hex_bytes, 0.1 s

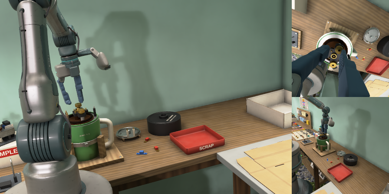R -304 442 1399, 7 100 -4, 92 -5 39, 32. Camera 681, -3 31 95, 100 10 0

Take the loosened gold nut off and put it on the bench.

807813801810816804A55
